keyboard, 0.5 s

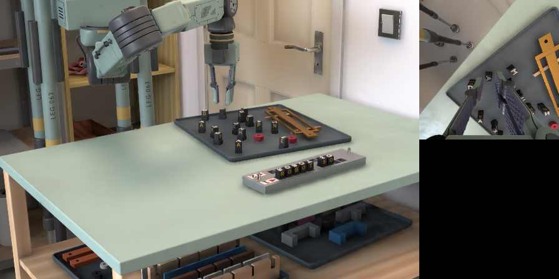R 25 467 1812, 0 100 0, 97 0 -25, 23. Base. Camera 534, -1 31 95, 100 2 0

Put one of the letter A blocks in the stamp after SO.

> f23 x14
